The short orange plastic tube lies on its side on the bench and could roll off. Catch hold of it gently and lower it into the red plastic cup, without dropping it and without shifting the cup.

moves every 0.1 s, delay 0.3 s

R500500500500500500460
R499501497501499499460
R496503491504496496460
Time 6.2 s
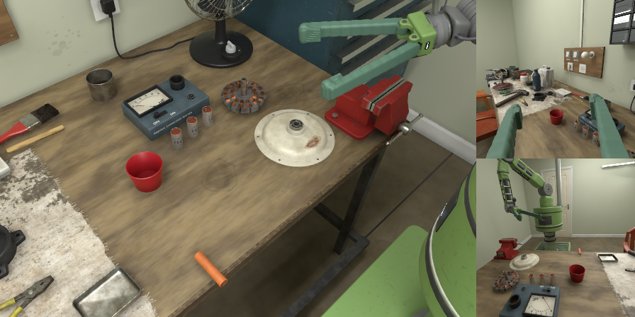C548 R536618416403520487485489598140e617506415

R493506485506494494500
R491508481508492492460
R491509479510490491460
R490509477511488491460
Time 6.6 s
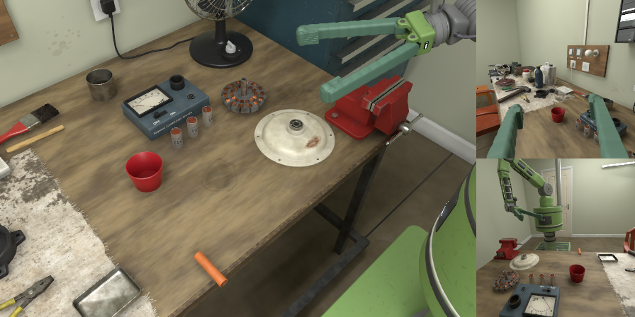C548 R535619413404524484481486597134e616504414

R490509476511488491460
R490510476511488491460
R491510476511488491460
R490509476511488492465
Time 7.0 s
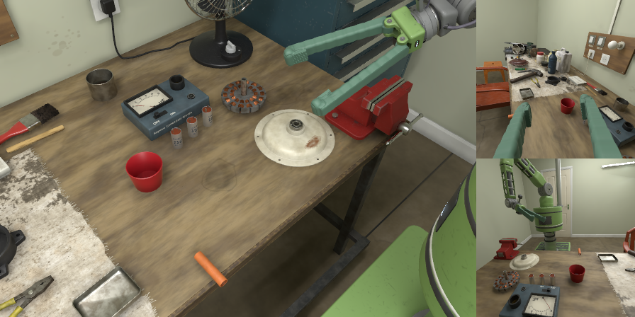C548 R531623404412539475463475590099e608497408

R490509477511488492500
R491510477511488492500
R491510476511488492500
R491510476511488492500
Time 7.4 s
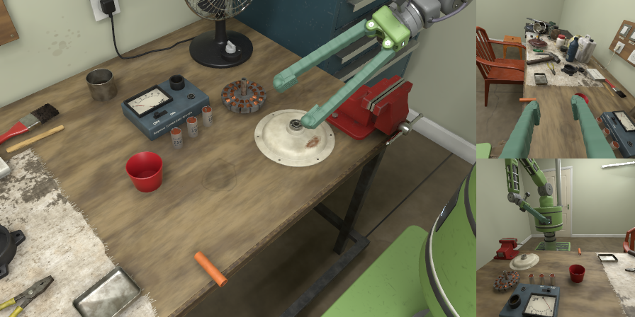C548 R526627393423555467444467576063e598489399

R490510476511488492500
R490511475511488493500
R490512475511488493500
R491512475511488493500
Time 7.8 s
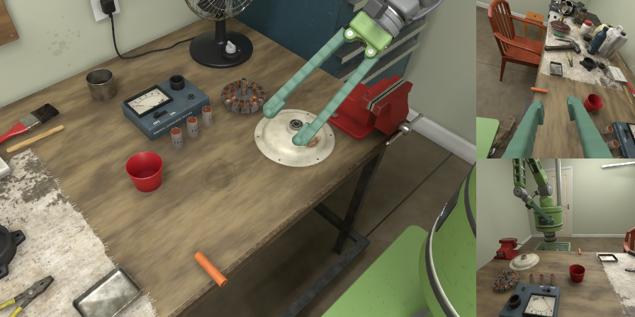C548 R521632381439571465426464556050e586481385

R490512475511488493500
R490513475512488493500
R490513475512488494500
R490513475512488494500
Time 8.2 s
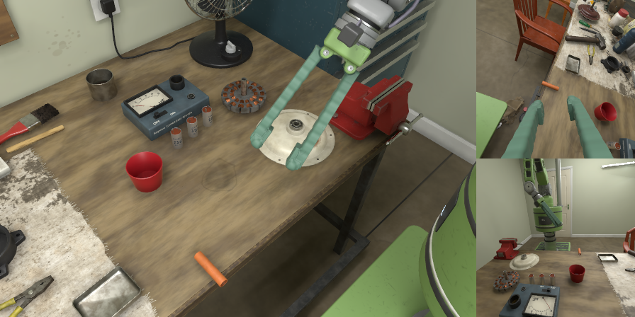C548 R517637372452581468414465538050e579479376

R490514476512488495500
R490515477512488495500
R490516477513489495500
R490516477513489496500
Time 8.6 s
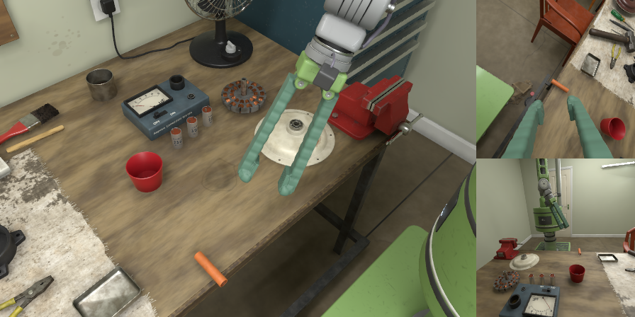C548 R513643361466591476406469515050e570477363

R490516478512488497500
R490516480512488498500
R489517481513488498500
R490518481513487498500
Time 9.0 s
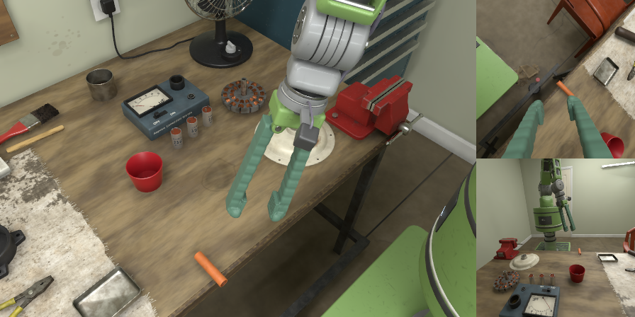C548 R508650350476597490403476492050e560479350

R490519483513487499500
R489520486513488500500
R489521487513488501500
R489522488512487501500
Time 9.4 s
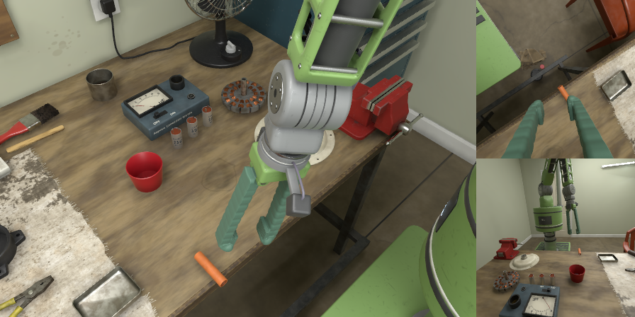C548 R504659342481598505406483469050e549484337

R490525491512487501500
R491527494513488502500
R492526496512489503500
R494523498510491502500
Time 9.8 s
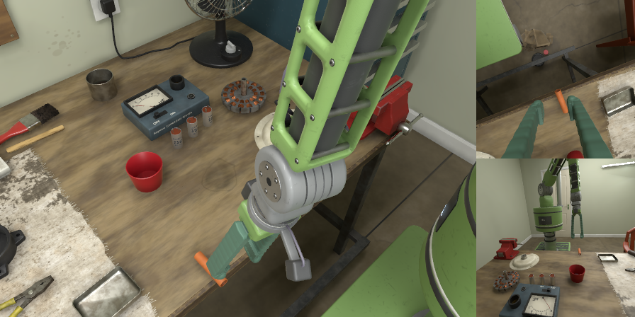C548 R500669337478596520414491449050e539494323

R496516501507494502500
R498510501504496502500
R499505501
hold
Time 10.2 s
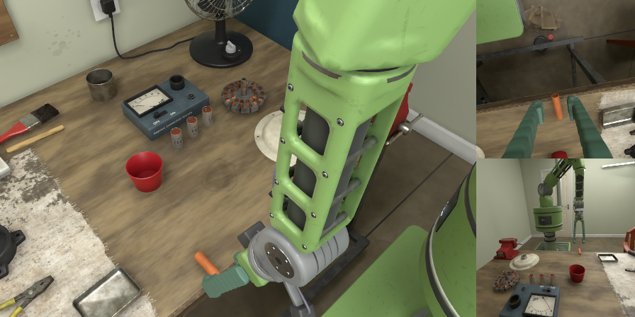C548 R496680336472590533423500436050e530510310

R500500500
hold
hold
R499503502
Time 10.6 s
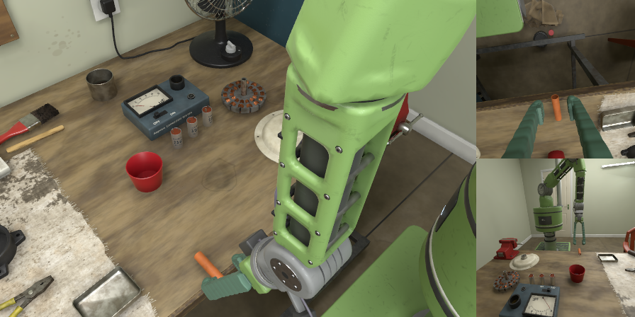C548 R496682336470589534425500434050e529512310

R497508504500500500484
R495512505
R494515506
R495516506
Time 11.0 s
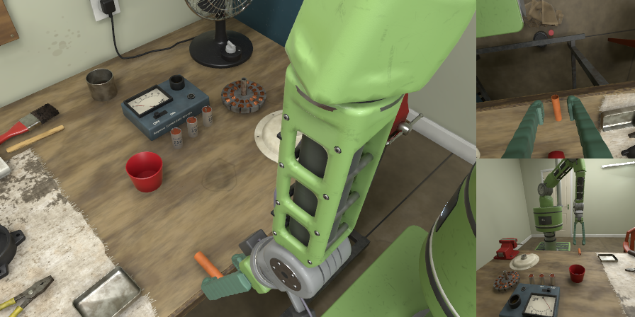C548 R496683337470589534425500434050e528512310

R495514505
R496511504
R497508503
R498505502500500500500
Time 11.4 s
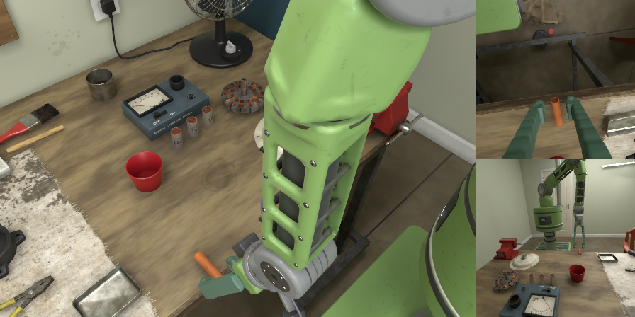C548 R493690339470589534425500434037e524520312

hold
hold
R500500500500500500484
hold
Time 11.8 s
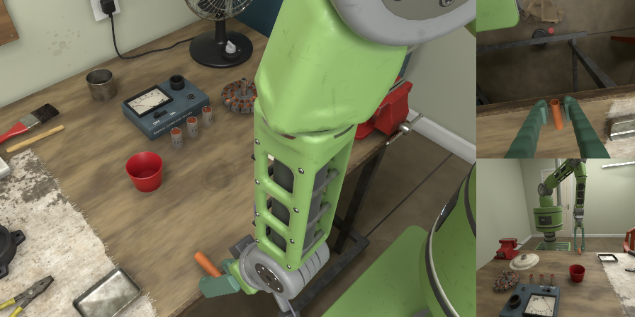C548 R492692340470589534425500434034e523522313

hold
hold
hold
hold
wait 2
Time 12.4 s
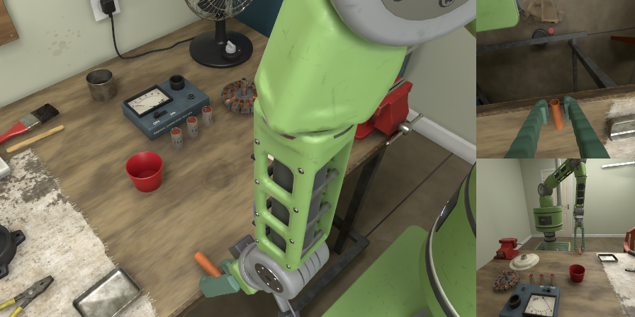C548 R492692340470589534425500434029e523522313

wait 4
R499489502499501501500
R497478504498503502500
R493469509496507504500
R489467514494511505500
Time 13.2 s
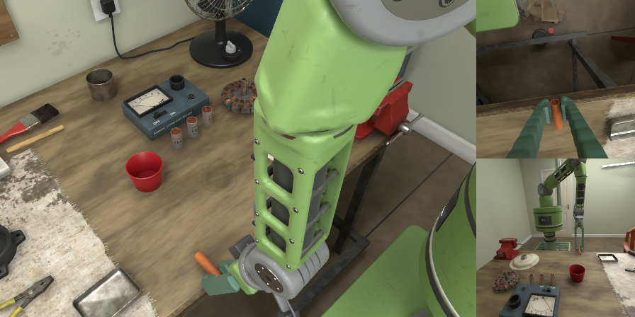C548 R492691341470589534424499435020e524520314

R487469518492513505500
R485474520492515505500
R484479521491515505500
R484482521491515505500
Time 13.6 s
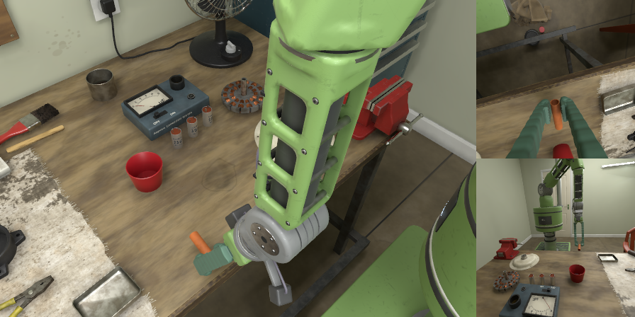C548 R488677346468590530416488447020e530507322

R484484521490514504500
R484486520490514504500
R484488520489514503500
R485489520489514503500
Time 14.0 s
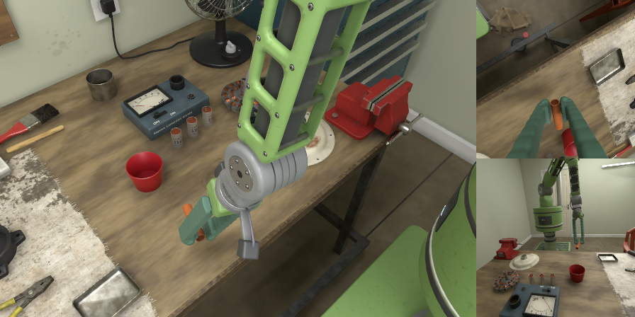C548 R482669354468591525408477467020e533501331

R485490520488513503500
R485492519488512503500
R484492519487512503500
R484492518487512503500
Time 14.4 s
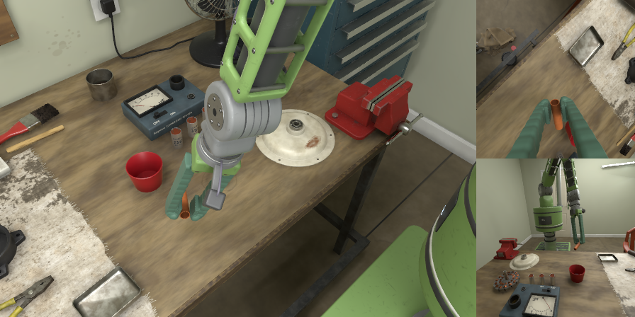C548 R475664363468593516405469492020e537498342

R484493519487512503500
R483493519486512502500
R483494519486512502500
R484495519487512502500
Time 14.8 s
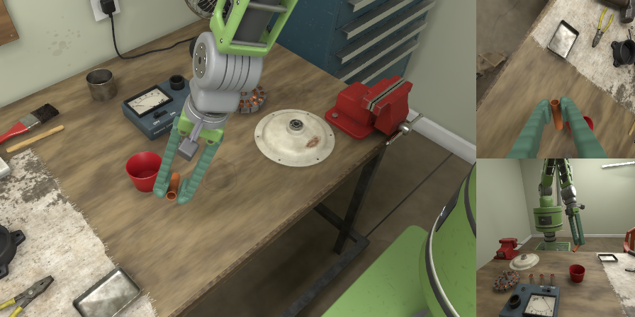C548 R469661372466594504407466516020e540498353

R484495519487512502500
R484495520486511502500
R484497521486512502500
R483498521487512501500
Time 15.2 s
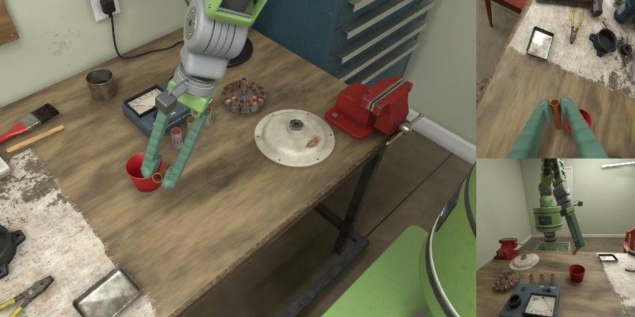C548 R462659380463593491413469540020e541501363

R483499520487512501500
R483499521487513501500
R484500522487513500500
R483502521488512499500
